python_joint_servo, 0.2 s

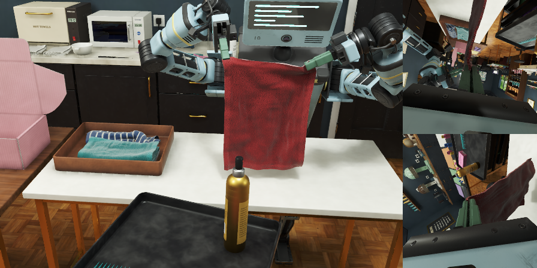R joints 153 46 -67 105 78 -87 -36, 569 -202 1191, 81 20 -55, -56 1 -83, 3. L joints 134 18 -43 63 114 -88 -32, 589 32 1184, -1 -88 -47, 100 -1 0, 3. Torso joints 263. Base. Camera 1688 -160 1477, -90 -9 -43, -10 99 1
right.servo_j([2.668, 0.807, -1.170, 1.830, 1.368, -1.516, -0.625])
right.gripper.move(0.003)
left.servo_j([2.333, 0.311, -0.754, 1.099, 1.982, -1.528, -0.555])
left.gripper.move(0.003)
torso.move(0.263)
base.move(0.000, 0.000, 0.000)

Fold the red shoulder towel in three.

right.servo_j([2.665, 0.803, -1.171, 1.821, 1.363, -1.512, -0.632])
left.servo_j([2.336, 0.306, -0.755, 1.084, 1.981, -1.533, -0.564])
